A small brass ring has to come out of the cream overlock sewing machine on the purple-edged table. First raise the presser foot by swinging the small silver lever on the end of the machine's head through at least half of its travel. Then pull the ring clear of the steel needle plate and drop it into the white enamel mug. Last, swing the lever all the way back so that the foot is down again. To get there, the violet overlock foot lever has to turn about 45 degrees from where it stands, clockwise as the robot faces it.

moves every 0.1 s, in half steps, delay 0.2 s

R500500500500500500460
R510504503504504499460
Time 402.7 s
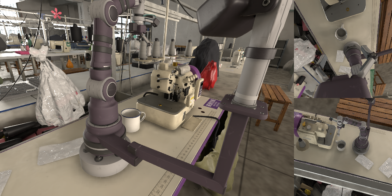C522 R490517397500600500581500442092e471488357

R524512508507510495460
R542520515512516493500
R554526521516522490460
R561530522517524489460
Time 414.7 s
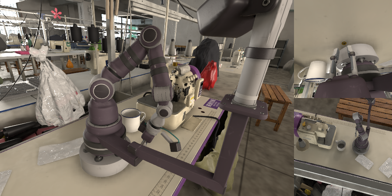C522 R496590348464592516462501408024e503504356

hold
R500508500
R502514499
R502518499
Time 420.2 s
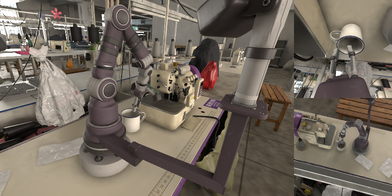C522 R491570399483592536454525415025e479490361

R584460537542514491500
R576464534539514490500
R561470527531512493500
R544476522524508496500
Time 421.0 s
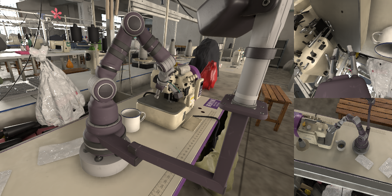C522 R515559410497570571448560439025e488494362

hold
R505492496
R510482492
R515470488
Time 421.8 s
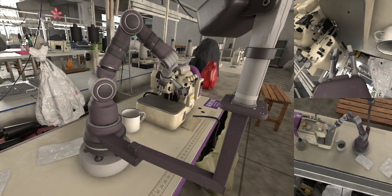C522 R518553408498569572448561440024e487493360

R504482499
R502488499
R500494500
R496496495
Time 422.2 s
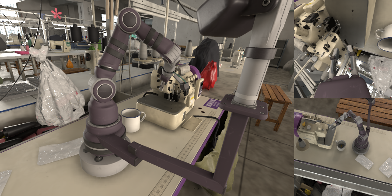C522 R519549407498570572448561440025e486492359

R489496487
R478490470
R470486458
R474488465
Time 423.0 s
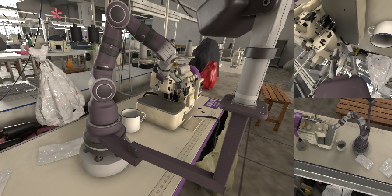C522 R514546401499569572448561440025e480490355

R493478481500500500535
R484456463
R479440448
R479442448
R486460462
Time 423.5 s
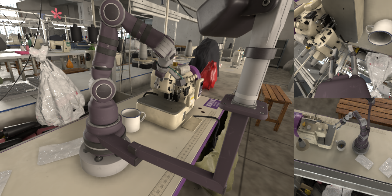C522 R512541397499569572448561440032e478489353

hold
hold
hold
hold
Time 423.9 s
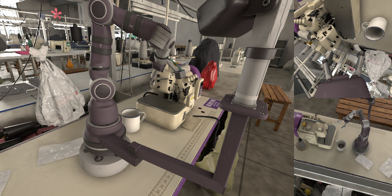C522 R510535391499569572448561440060e472488350

hold
hold
hold
hold
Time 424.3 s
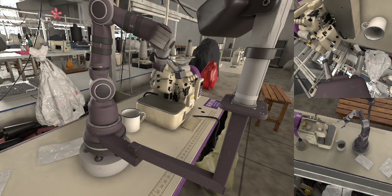C522 R510535391498569572448561440060e472488350

hold
hold
hold
hold
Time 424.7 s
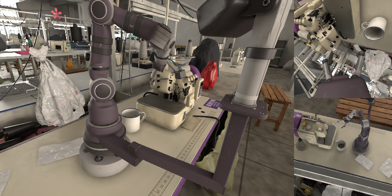C522 R510535391498569572448561440060e472488350

done
